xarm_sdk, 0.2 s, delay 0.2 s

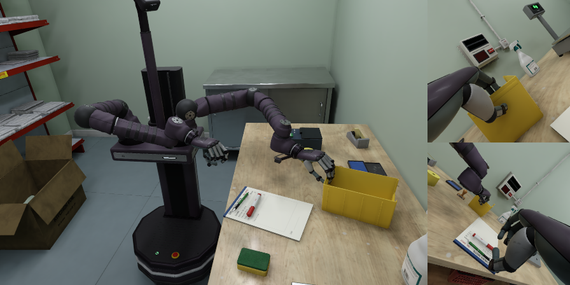R 380 417 149, 22 44 -87, 17 86 47, 9, tips 16 24 122, 16 60 123, 7 35 79, -9 32 70, -22 32 63. L 377 838 96, 39 56 -74, -43 -60 -68, 2, tips 16 -32 139, 21 -53 140, 5 -46 141, -12 -44 136, -27 -56 120. Camera 1359 629 774, -86 -20 -46, -19 98 -7
right.set_servo_cartesian([379.6, 417.1, 149.4, 151.5, 6.5, 165.2])
right.set_gripper_position(65)
right.move_thumb(16.2, 23.8, 122.1)
right.move_index(16.3, 59.8, 122.8)
right.move_middle(7.0, 35.3, 79.2)
right.move_ring(-8.9, 32.1, 70.0)
right.move_little(-22.4, 31.9, 62.6)
left.set_servo_cartesian([377.3, 838.2, 96.5, -137.3, 0.4, -35.2])
left.set_gripper_position(16)
left.move_thumb(15.8, -32.3, 139.2)
left.move_index(20.8, -53.4, 140.1)
left.move_middle(4.7, -45.5, 140.9)
left.move_ring(-12.0, -44.5, 136.1)
left.move_little(-27.5, -55.8, 120.0)

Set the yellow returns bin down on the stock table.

right.set_servo_cartesian([376.9, 414.3, 152.7, 150.7, 6.6, 165.6])
right.move_thumb(16.2, 24.0, 122.1)
right.move_index(16.3, 59.6, 122.8)
right.move_middle(6.9, 35.2, 78.9)
right.move_ring(-9.0, 32.0, 70.0)
right.move_little(-22.4, 31.9, 62.7)
left.set_servo_cartesian([377.4, 838.8, 95.8, -136.8, 0.6, -35.2])
left.set_gripper_position(0)
left.move_thumb(13.0, -47.9, 134.3)
left.move_index(20.8, -46.9, 137.7)
left.move_middle(5.0, -35.6, 134.2)
left.move_ring(-11.6, -41.4, 134.4)
left.move_little(-27.4, -56.7, 120.5)
